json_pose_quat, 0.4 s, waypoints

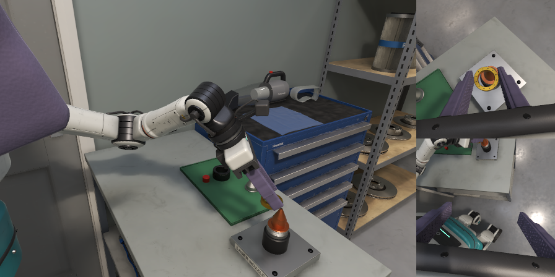R 338 -158 534, 16 39 -90, 42 -86 -30, 128. L 609 201 162, 59 -5 -80, -8 -100 0, 47. Base. Camera 408 -280 533, 10 90 -43, 99 -9 4
{"right": {"position": [0.338, -0.158, 0.534], "rotation": [0.181, -0.956, -0.198, -0.122], "gripper": 0.128}, "left": {"position": [0.609, 0.201, 0.162], "rotation": [0.014, 0.949, -0.039, 0.314], "gripper": 0.047}, "base": [0.000, 0.000, 0.000]}

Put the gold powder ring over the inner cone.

{"right": {"position": [0.338, -0.159, 0.534]}, "left": {"position": [0.630, 0.191, 0.130], "rotation": [0.013, 0.948, -0.040, 0.316], "gripper": 0.036}}
